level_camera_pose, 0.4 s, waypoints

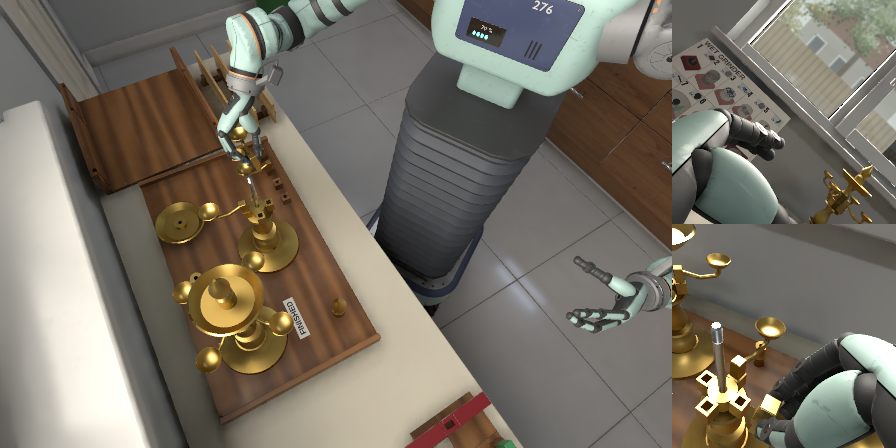R -143 579 466, 37 85 -37, -87 18 -46, 6, tips 12 28 104, 17 48 105, 4 46 105. L 395 579 216, -92 -9 37, 37 9 93, 81, tips 13 10 103, 18 -89 104, 3 -89 105. Camera 829, 2 87 49, 100 -2 0
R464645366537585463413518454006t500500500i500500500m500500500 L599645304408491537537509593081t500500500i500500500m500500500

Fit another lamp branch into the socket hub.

R462649358528584454405520477000t502514495i500490496m500496498
